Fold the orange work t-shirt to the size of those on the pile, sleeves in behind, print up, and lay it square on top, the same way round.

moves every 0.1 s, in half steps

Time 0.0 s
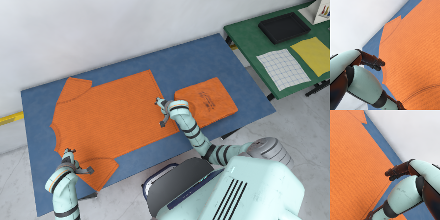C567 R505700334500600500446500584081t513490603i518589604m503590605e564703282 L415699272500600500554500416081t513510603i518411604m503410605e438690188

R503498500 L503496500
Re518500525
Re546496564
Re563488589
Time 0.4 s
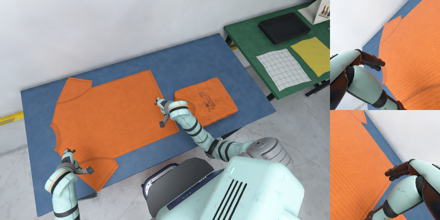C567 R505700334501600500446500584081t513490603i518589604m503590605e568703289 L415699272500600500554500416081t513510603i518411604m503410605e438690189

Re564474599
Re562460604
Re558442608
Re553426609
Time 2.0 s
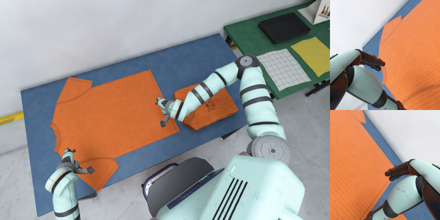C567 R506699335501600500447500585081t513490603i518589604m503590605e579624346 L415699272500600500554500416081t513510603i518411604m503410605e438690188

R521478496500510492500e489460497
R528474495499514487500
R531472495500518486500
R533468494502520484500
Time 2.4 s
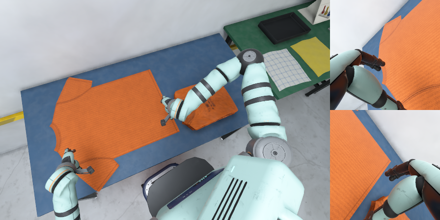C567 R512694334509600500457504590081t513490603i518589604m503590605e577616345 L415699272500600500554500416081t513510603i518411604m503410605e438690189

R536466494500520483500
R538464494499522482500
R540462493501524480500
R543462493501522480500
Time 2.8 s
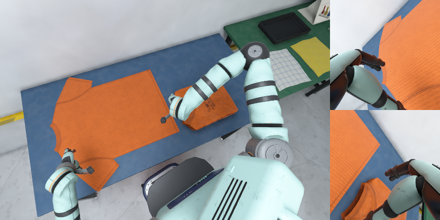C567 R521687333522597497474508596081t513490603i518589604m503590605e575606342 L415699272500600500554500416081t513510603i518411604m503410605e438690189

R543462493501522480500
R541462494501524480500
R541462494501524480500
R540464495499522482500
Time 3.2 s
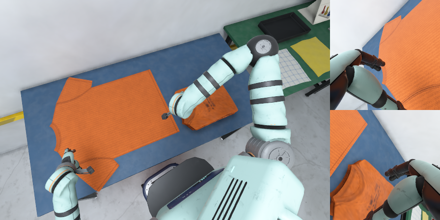C567 R530679331534594493493510599081t513490603i518589604m503590605e575596339 L415699272500600500554500416081t513510603i518411604m503410605e438690189

R537466495499520482500
R534468495500520483500
R531472495499518484500
R528476495500514486500
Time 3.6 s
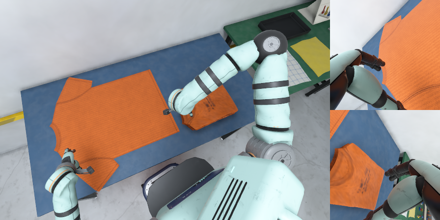C567 R538673330544589487508511599081t513490603i518589604m503590605e575589335 L415699272500600500554500416081t513510603i518411604m503410605e438690189

R524480496500512489500
R514486498
hold
hold
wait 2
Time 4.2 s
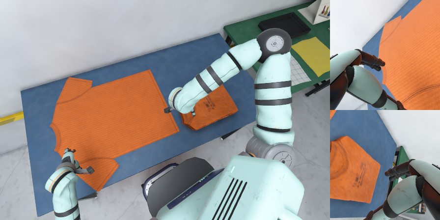C567 R540670330546587485513510599081t513490603i518589604m503590605e575586333 L415699272500600500554500416081t513510603i518411604m503410605e438690189

hold
R504496499
hold
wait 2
B497504497
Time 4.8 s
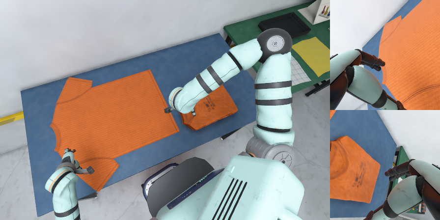C567 R540670330546587485513510599081t513490603i518589604m503590605e575586333 L415699272500600500554500416081t513510603i518411604m503410605e438690189

B490513491
B481524483
B473534476
B468541472
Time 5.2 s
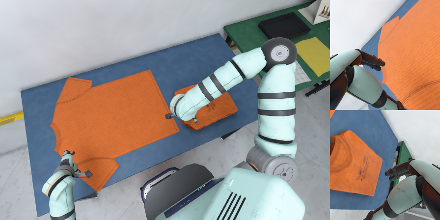C567 R542671320545587482518511598081t513490603i518589604m503590605e575585319 L414699268500600499550499413081t513510603i518411604m503410605e432690181

B466543471
B468541472
B472536475
B479526481
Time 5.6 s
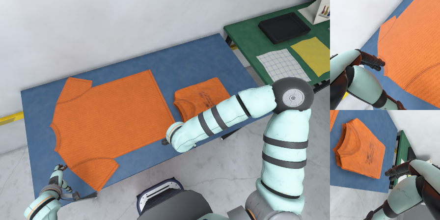C567 R540670294544587480526509596081t513490603i518589604m503590605e575586295 L408699254500600500542500409081t513510603i518411604m503410605e420690170

B489514490
hold
L507498510
hold
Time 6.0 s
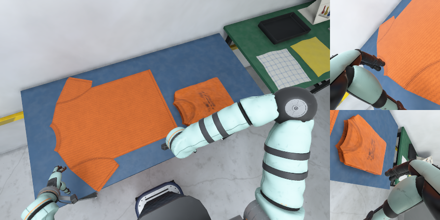C567 R541670292543587478527510596081t513490603i518589604m503590605e576586290 L408699254500600500541500409081t513510603i518411604m503410605e417690168

hold
hold
hold
hold
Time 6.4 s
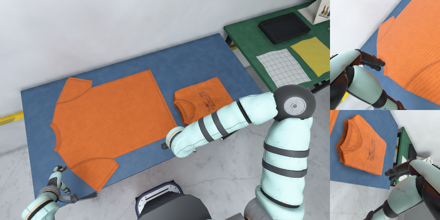C567 R540670292544587478527510596081t513490603i518589604m503590605e575586290 L408699253500600500541500409081t513510603i518411604m503410605e417690167

hold
hold
hold
R500516506501496504500t500501500i500499500m500499500 L506508497t500499500i500501500m500501500
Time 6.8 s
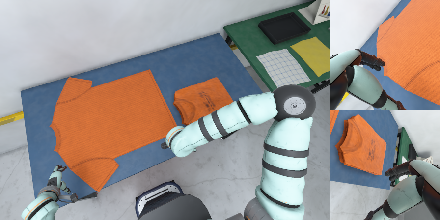C567 R540670292543587478527510596081t513490603i518589604m503590605e575586290 L408699254500600500541500409081t513510603i518411604m503410605e417690167

R495534513501490507500t500502501i500498501m500498500 L509518497t500498501i500502501m500502500
R494544520501486510500t500505501i500497501 L513526499t500495501i500503501
R494552525501486513500t500502501i500498501m500497500 L514532500t500498501i500502501m500502500
R495560530502484514500m500498500 L516534502
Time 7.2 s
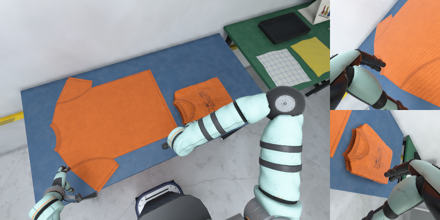C567 R538680297539590482518511598081t513493604i518586605m503588605e577595294 L410705254500600500541500409081t513507604i518414605m503412605e421692166

R495566532502482514500i500499500m500498500 L517536500i500501500m500502500
R492570532504480516500t500501500e530574524 L517540500t500499500m500502500
R491572534504480518500t500502500i500499500m500498500 L517542500t500498500i500501500m500503500
R490576537504480518500t500505501i500499500 L518544499t500495501i500501500m500501500
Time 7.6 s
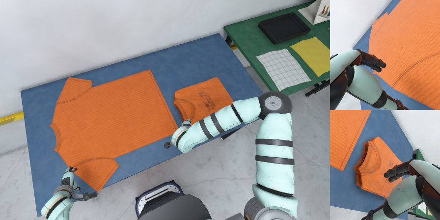C567 R536696305531594489503511599079t513494604i518585605m503586605e582610299 L413715254500600500541500409079t513506604i518415605m504415605e426696164

R490578537504478518500t500509501i500495501m500497500 L518544499t500491501i500505501m500503500
R490578537504478518500t500502500i500499500m500499500 L517546500t500498500i500501500m500501500
R489578538504478518500t500504501i500497501m500498501 L517546500t500496501i500503501m500502501
R490578537504478518500t500498500i500501500m500499500 L517544500t500502500i500499500m500501500
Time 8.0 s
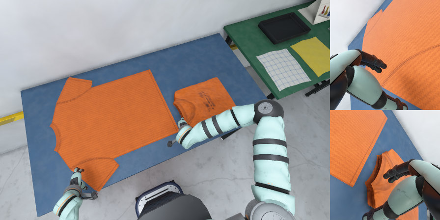C567 R532714314520598494485509599072t513499605i518582606m503583605e588626301 L417726255500600500541500409071t513501605i518418606m504417605e431698162

R490574537504480518500i500499500m500497500 L517542500i500501500m500503500
R491570534502480517500t500501500m500500499e507552496 L516540499t500499500m500501500
R492568532502480517500t500508501i500496501m500498500e506548495 L514538500t500492501i500504501m500502500
R492562529504482516500t500500499i500498499e504548493 L514536500t500500499i500502499
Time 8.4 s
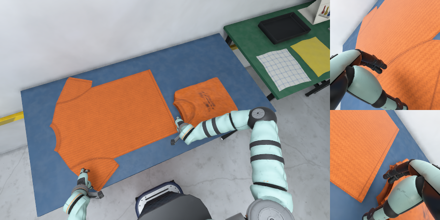C567 R530731322509600498470505595069t513501606i518581606m503582605e590637300 L420735255500600500541500409068t513499606i518419606m504419605e435700161

R492554527504484513500t500502500i500498500m500497500 L513532499t500498500i500502500m500502500
R492548524503486511500t500495499i500503499 L511528497t500505499i500497499m500502500
R495538518503490511500t500499500i500501500m500499500 L510522499t500501500i500499500m500501500
R498520510501494507500t500510500i500493500m500496500 L506510500t500490501i500507501m500504500
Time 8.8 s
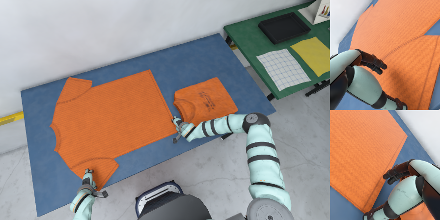C567 R528742327501600500460501592068t513500605i518581606m503579605e590646298 L423742255500600500541500409068t513500605i518419606m504421605e437701160

Rt500499499i500499499m500499500 Lt500501500i500501500m500501500
Rt500501500i500499500m500498500 Lt500499500i500501500m500501500
Rt500495499i500503499m500501500 Lt500494500i500504500m500503500
R499498499i500501500 Lt500505499i500497499m500499500
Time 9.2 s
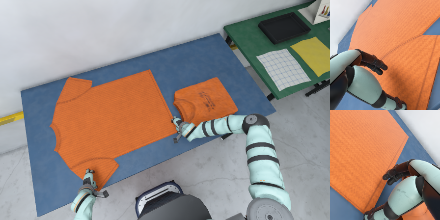C567 R528743328500600500459500591063t513502605i518578605m503577605e590647298 L423743255500600500541500409061t513496606i518423606m504423605e438701160

Lt500497500i500502500m500502500
Rm500501500 L500496497t500506499i500497499m500498500
Rt500499500
L500496497
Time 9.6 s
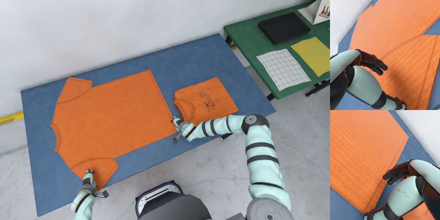C567 R528743328500600500459500591066t513500604i518579605m503578605e590647298 L423743255500600500541500409063t513498605i518422605m504423605e437701160

hold
hold
R499502501t500503500i500497500m500497500 L500504497t500499500i500502500m500502500
R498510504t500504500i500498500m500499500 L500512497t500498500i500503500m500501500
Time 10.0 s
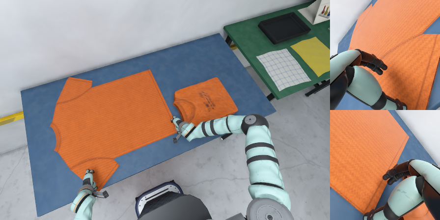C567 R527744328500600500459500591064t513501604i518577605m503577605e589648298 L423744255500600500541500409064t513499605i518423605m504423605e437701160

R498514507t500514501i500492501m500495500 L500516497t500492501i500507501m500503500
R497516508t500503500i500497500m500497500 L500518497t500501500i500501500m500501500
R494518508501500501500t500509500i500494500m500496500 L500520497501500501500t500495500i500503500m500503500
R497518508t500496499i500501499m500499500 L497520497t500502499i500497500m500499500
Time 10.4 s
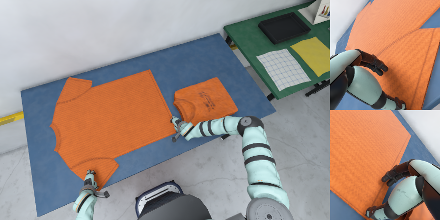C567 R526749331500600500460500591051t513509605i518572606m504574605e587651298 L422748255500600500541500409058t513496605i518426605m504425605e438701160

R497514506 L499516496m500499500
R497510506t500495500 L500512497
R499506501i500501500 L500506497
R500500500
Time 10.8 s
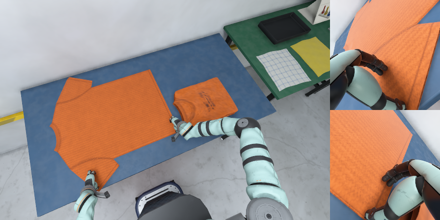C567 R526751332500600500459500591057t513505605i518574605m504573605e586654297 L422751255499600500541500409061t513497604i518424606m504424605e439701160

L501498499
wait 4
R500496497
hold
hold
hold
R500500497
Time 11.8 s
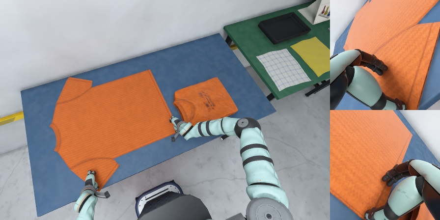C567 R526751332500600500459500591057t513505605i518574605m504573605e586654297 L422751255499600500541500409061t513498604i518424606m504424605e439701160

R500502497 L499500499
R501502499
R500502500 L501500499
R500504500
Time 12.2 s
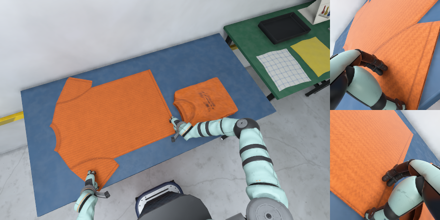C567 R525752332500600500459500591057t513505605i518574605m504573605e585655297 L422752255499600500541500409061t513498604i518424606m504424605e439701160

R501504499
R501504499 L501500499
R501504499
Rm500501501 L500500500
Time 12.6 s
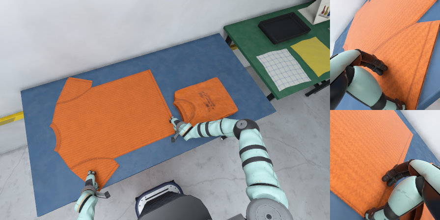C567 R525753332499600501460499591057t513504605i518574605m504573605e585655297 L422752254500600500541500409061t513498604i518424606m504424605e439701160

L500500500
hold
Rt500501500
Rm500502501
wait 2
Ri500501501
L500500500
hold
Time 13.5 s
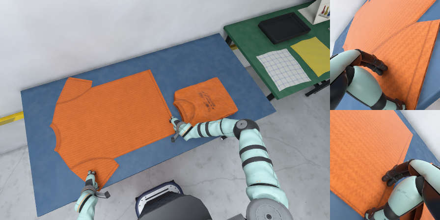C567 R525753332499600501460499591057t513505605i518574606m503574605e585656297 L422753254500600500541501409061t513498604i518424606m504424605e439701160

L501500499
Rt500503500m500499500
Rt500507500i500498500m500497500 L500500500i500500499
Rt500508500i500497500 L500502500
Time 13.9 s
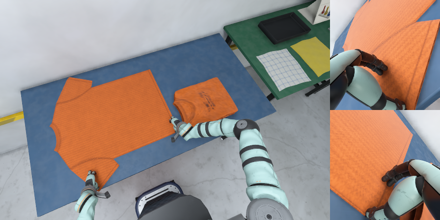C567 R525753332499600501460499591053t513508605i518573606m503573605e585656297 L422753254499600501541501409061t513498604i518424605m504423605e439701160

Rm500497500
Rm500497500
Rt500501500m500497500
Lm499500500
Rt500499500i500498499 Lt500497500i500504500m500501500
Rt500498500m500499500 L501502499t500492500i500506500m500502500
Rt500496500i500499500m500501501 Lt500489500i500508500m500504500
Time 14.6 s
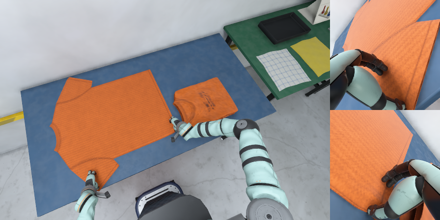C567 R525753332499600501460499591048t512511605i518572605m503571605e585655297 L422753255499600501541501409059t513496604i518426605m504424605e439701160

Rm500501500
Rt500498500i500497500m500499500 Lt501489500i500508500m500506500
Rt500501500i500499500 Lt501493500m500505500
Rt501506500i500497500 Lt500496500i500504500
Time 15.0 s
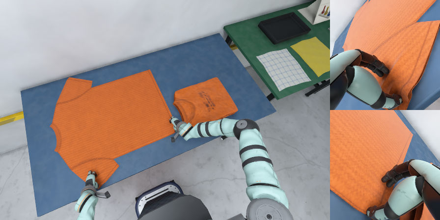C567 R525753332499600501460499591050t512509605i518571605m503571605e585656297 L422753255499600500541501409043t513486604i518434605m504429605e439701160

Rt501510499i500494500m500497500 Li500503500m500504500
Rt501517498i500490500m500495500 Li500501500
Rt501521496i500486498m500492499 Lt500502500i500499500m500502500
Rt501513498i500488499 Lt500504500i500496500m500500501
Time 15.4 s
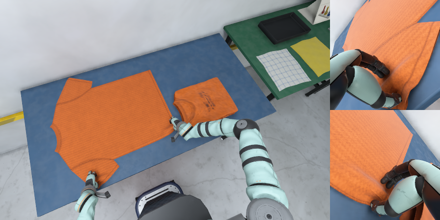C567 R525753332499600501460499591030t513523603i518565605m503566604e585656297 L422753255499600500541501409040t513486604i518435605m504431605e439701160

R502506496t500505499i500492499m500494500 Lt500505500
R502504496t500498501i500497500m500496501 Lt500505500i500496500
Rt499496501 Lt500505500i500497500m500499500
Rt499496502i500500501m500499501 Lt500501500i500500501m500502500
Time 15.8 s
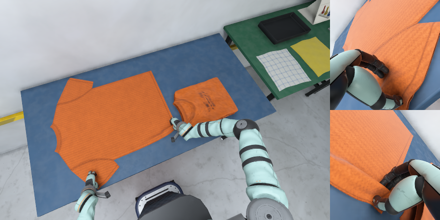C567 R525753332499600501460499591021t513527603i518559604m503560604e585656297 L422753255499600501541501409047t513490604i518431605m504431605e439701160

Rt499493502i500502501m500502501 Lt500499500m500501500
Rt499489502i500505501m500504501 Lt500493500i500504500m500502500
Rt500488501i500506501m500505501 Lt501489499i500506499m500503499
Rt500488501i500506501m500505501 Lt501488499i500507499
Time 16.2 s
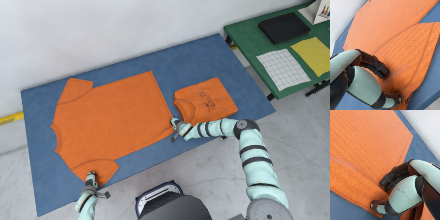C567 R525753332499600501460499591032t513518604i518562605m503563605e585656297 L422753254499600501541501409038t513484604i518435605m504433605e439701160

R501504499t500490500i500506500m500505501 L500500500t501492500m500504500
Rt500492500 L500500500t500497500
L500502500
Ri500503500m500503501 Lt500501500m500502500
Lt500502500
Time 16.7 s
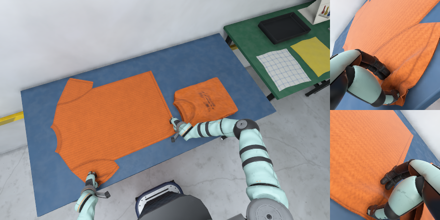C567 R525753332499600501460499591043t512510604i517566605m504565605e585655297 L422753255499600501541501409030t513479604i518438605m504436605e439701160

Rt500502500i500501500m500501500
Rt501511499i500494500m500497500 Lt499504501i500499501
Rt502521497i500488499m500494499 Lt499505501i500498501m500500501
Rt502527493i500483496m500492498 L501504499t499506501i500497501
Rt502524493i500483496m500490498 Lt500502500i500499500m500502500
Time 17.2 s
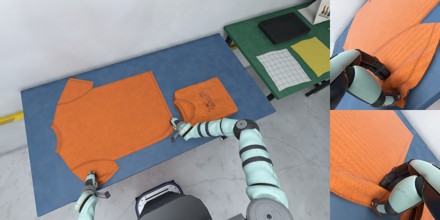C567 R525753332499600500460499591019t514527602i518557604m504560604e585656297 L422753255499600501541501409033t513482604i518438605m504436605e439701160

Rt501512496i500490497 L500502497t500502500m500502500
Rt500499502i500498501m500496501 Lm500502500
Rt499495503i500500502 Lm500502500
R502502496t499494503i500501502 Lt500502501
